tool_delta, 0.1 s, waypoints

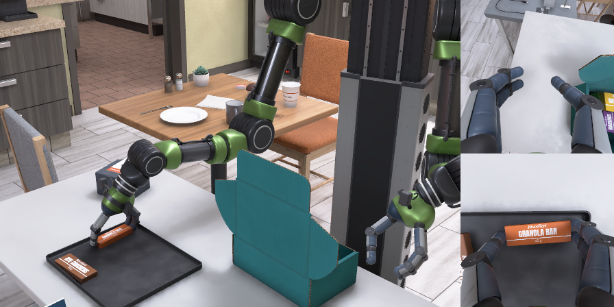R -313 801 1314, -25 94 22, 66 0 75, 105, tips 0 -61 146, 12 61 147, -12 62 147. L 295 646 941, -49 69 -53, -74 0 68, 44, tips 0 31 145, 12 -30 147, -12 -30 147. Base. Camera 825, 0 40 92, 100 1 0

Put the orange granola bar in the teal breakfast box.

R501501501501500499480t500513501i500489501m500488501 L500500500500500500501t500500500i500500500m500500500 B500500500
